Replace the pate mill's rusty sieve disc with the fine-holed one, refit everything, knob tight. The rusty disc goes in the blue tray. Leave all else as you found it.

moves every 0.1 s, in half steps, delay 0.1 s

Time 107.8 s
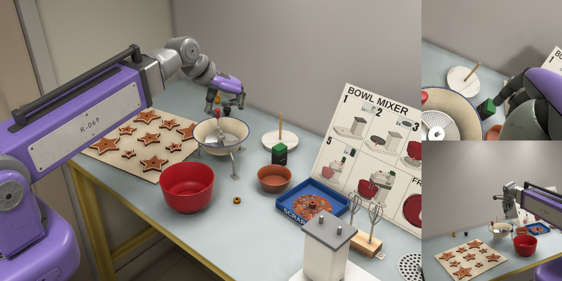C534 R506662516501600502589498545032t515512611i515584613m506536587r491532578l482532571e467616479

R534552414498428499500t502509495i502490495
R511560415498428499500t501510496i501491498
R491566417498426499500t500504499i500498499m500500499r500499499l501500500
R481572423498428499500t500500499i500499500m500501500l500501500
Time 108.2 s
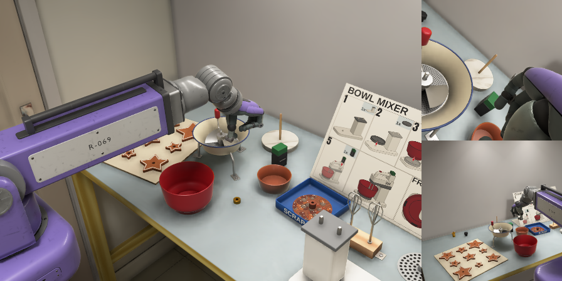C534 R512674499501600501557499582016t517523604i517572605m506536587r491532578l482532571e478625458

R477578430498430499500t500501500i500498500
R481584439499436502500t500501499i500497499m499500500
R489584455499448502500t500505499i501494498m500499497r500499497l501500498
R496576470497460501500t500502500i500499500m500499500r500501500l501500501
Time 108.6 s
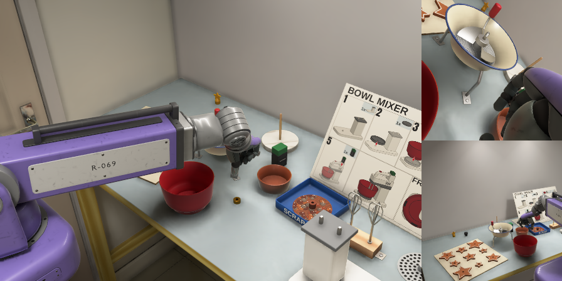C534 R508688487501600501518499598015t517524604i517571605m506537587r491531578l481532570e483635448

R498560483497474501500t500502500i500498500r500501500l501500500
R499542490497484501500t501500500i500501501m500501502l500500501
R497526496l500500501
R500516500500496500500
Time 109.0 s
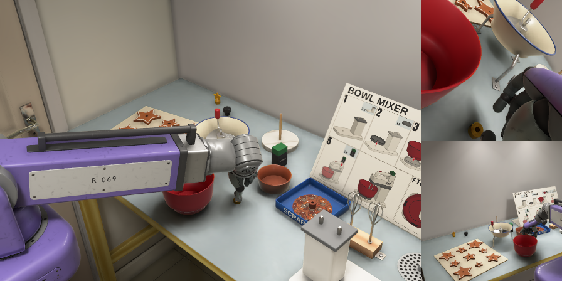C534 R507701483501600500497500600010t517527604i517568605m506536587r491532578l482532570e489646446

R500510500
R500506500
Rr500499500
hold
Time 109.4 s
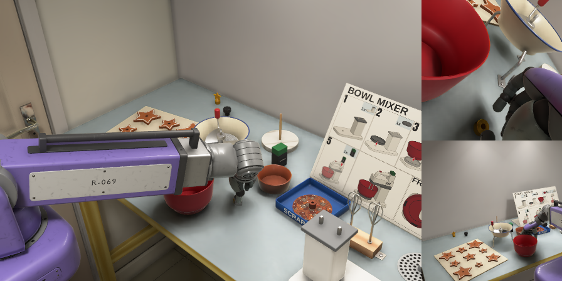C534 R507704483500600500495500600011t518526604i518569605m506536587r491532578l481532570e489648446

hold
R499508497
R502518497
R502522497
R501520498
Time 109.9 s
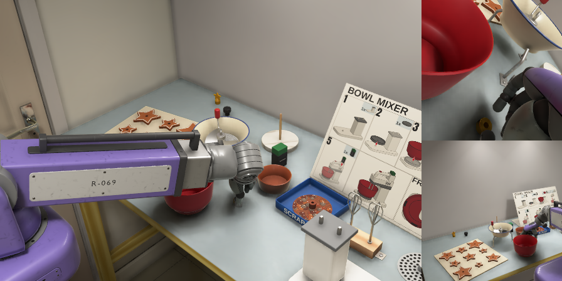C534 R507706483500600500495500600011t518526604i518569605m506536587r491531578l481532571e489650446

R499514497
R500508500
R500504500
hold
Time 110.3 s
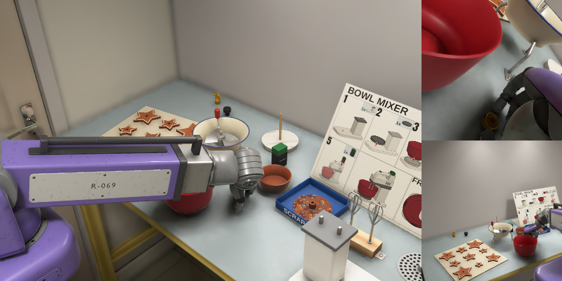C534 R507709482500600500495500600011t518526604i518569605m506536587r491531578l481532571e490652446

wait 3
Rt500502500i500498500
Rt500505500i501495499
hold
Ri501495499
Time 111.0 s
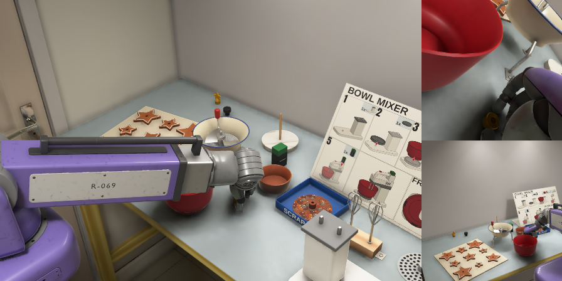C534 R507709483500600500495500600007t518529604i518566605m506536587r491531578l481532571e490653446

Rt500502500i500496499
Ri500496499
Rt500502500i500496500
Rt500499500i500499500m500500499r500500499
Rt500502498i500497498m500499497r500499497l501500498
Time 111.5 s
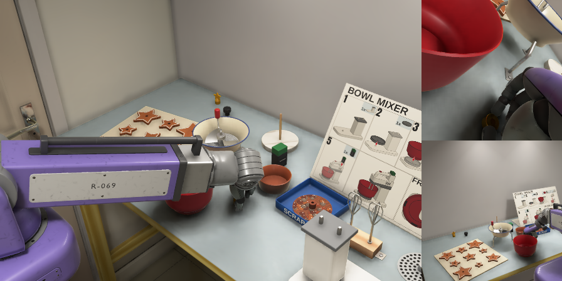C534 R507709483500600500495500600002t518532604i518561604m506536587r491531578l481532571e490652446

Rt501503498i501497498m500498496r500499496l502499496
Rt500505498i501495498m500498496r500499496
R499492497m500498496r500499496l502500496
R499484497m500498496r500499496l502500496
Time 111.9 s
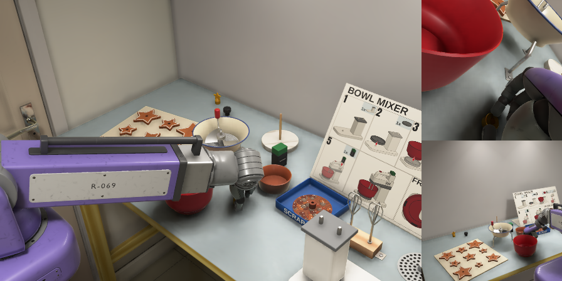C534 R507709483500600500495500600000t518533604i519561604m506535583r492530575l483531567e490652446

R500474500500504500500t500504498m500499496r500499496l501499496
R500462504500510500500m500499496r500499496l501499496
R500446516500520500500m500499496r500499496l501499496
R503434527500530500500t500504498i501494497m500499496r500499496
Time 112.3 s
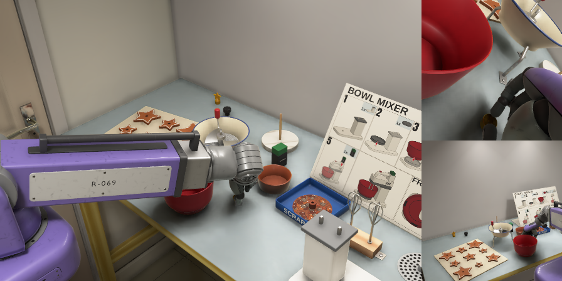C534 R507705483500600500499500600000t518534604i519560604m507533578r492529571l483530562e489648446

R509428542500544500500m500499496r500499496l500500498
R516428550500554500500m500499496r500500496
R519436556500560500500t500504497m500500496l500501499
R517446555501560498500
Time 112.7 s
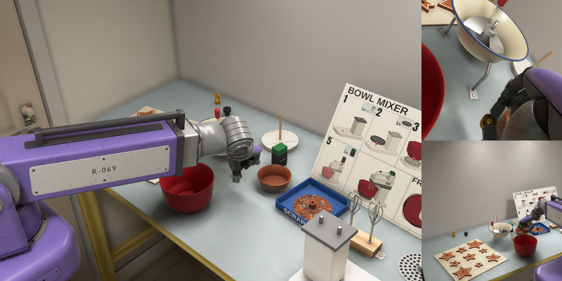C534 R509691490500600499527501596000t518534604i519560604m507532573r492528567l483530558e483637452

R514452556503560499500m500501498r500500497l500501499
R508454555503560499500
R501454556501560498500
R491456557501560498500
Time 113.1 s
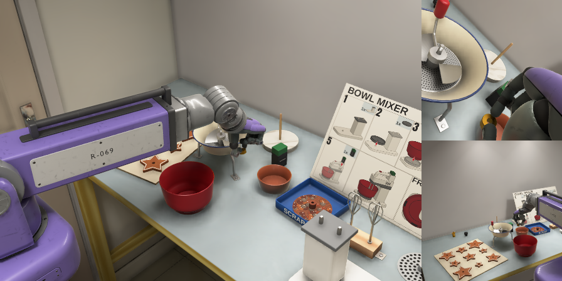C534 R512681502500600500564500577000t518534604i519560604m507533570r492528565l483531556e477629464

R479460555500560500500
R467462555500560500500
R455468555500560500500
R448480556501556498500
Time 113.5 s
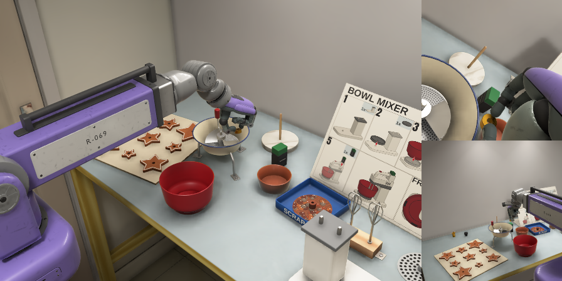C534 R509672514500600500590500544000t518534604i519560604m507533570r492528564l483531556e468622481

R451502551501550498500
R462522543500542500500
R476536530502532501500
R490540517502522501500
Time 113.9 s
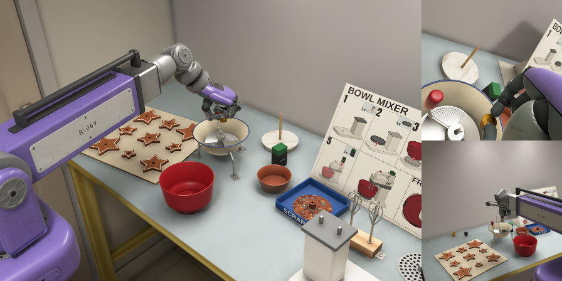C534 R499673525501600500600499507000t518534604i519560604m507533570r492528564l483531556e456624500

R497534505500512500500
R500522500499506502500
R499512497
R502508497500502500500
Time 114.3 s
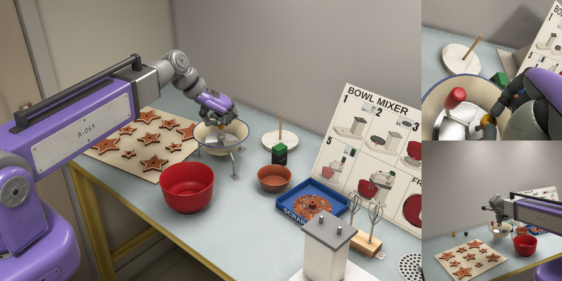C534 R498679527500600500600500498000t518534604i519560604m507533570r492528564l483531556e456628503

hold
R501500498
hold
R499498497
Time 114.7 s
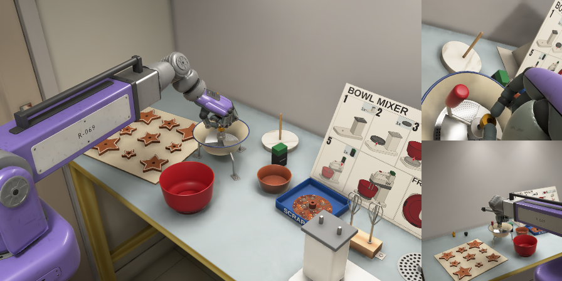C534 R498680527501600500600499497000t518534604i519560604m507533570r492528564l483531556e456629503

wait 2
R501500498488500498500
R501502498475502495500
R503504499472502496500
R501506498479500497500
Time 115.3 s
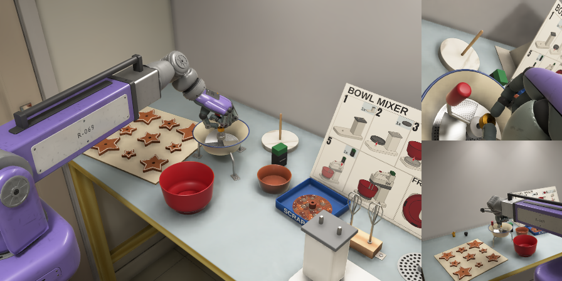C534 R498681526502600491600498497000t518534604i519560604m507533570r492528564l483531556e456630506

R501508498488500498500t500504499i500497499r500501498l501500501
R499508497t500499502i500500501m500504517r499503513l499501514
R499506497t500501502i500499501r499503514
Rt500502502i500499501
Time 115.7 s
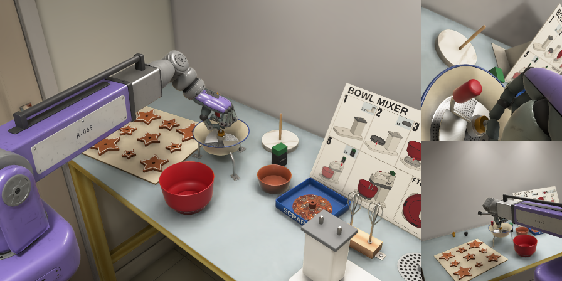C534 R498682526504598481600496497000t518539602i520554601m507533574r492529567l483531559e456632511

Rt500502502
R501500498t500503502i500500501
hold
Ri500500499
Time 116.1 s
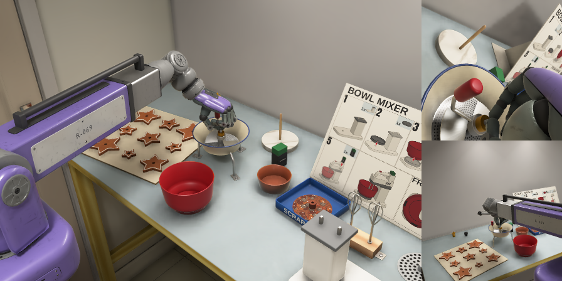C534 R498682526504598481600495497000t518542603i519555603m507537587r491531578l482532570e455632511

hold
Rt500501501i500499499
R502498497t500495501i500503500
R501490498t500490502i499506501
R500480500t500485502i499509502
R500464504t500488502i498510502
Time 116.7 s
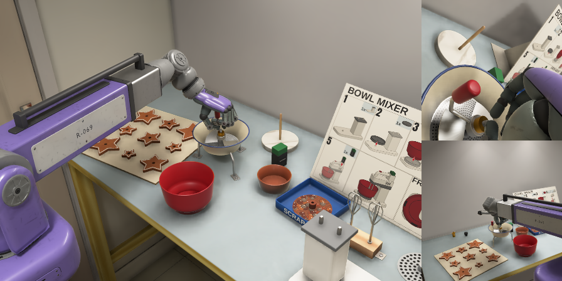C534 R498681526504598481600496497000t518536604i519559604m507537587r491531578l482532570e456631511

R499456506t500492500i499509501
R499460506
R498474503
R499486502
